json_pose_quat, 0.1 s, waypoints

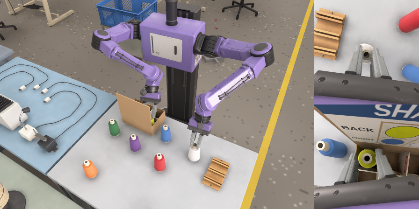R 500 86 113, 52 11 -85, 22 -98 1, 38. L 563 361 109, 46 1 -89, 2 -100 0, 21. Base. Camera 1154 535 1007, -59 -36 -72, -47 88 -5
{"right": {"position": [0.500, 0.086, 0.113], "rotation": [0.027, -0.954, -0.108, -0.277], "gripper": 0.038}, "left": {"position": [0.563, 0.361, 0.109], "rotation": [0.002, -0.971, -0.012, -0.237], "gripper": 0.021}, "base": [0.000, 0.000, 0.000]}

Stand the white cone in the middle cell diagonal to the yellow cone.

{"right": {"position": [0.497, 0.085, 0.141], "rotation": [0.028, -0.954, -0.112, -0.277]}, "left": {"position": [0.561, 0.357, 0.136], "rotation": [0.002, -0.971, -0.008, -0.238], "gripper": 0.000}}
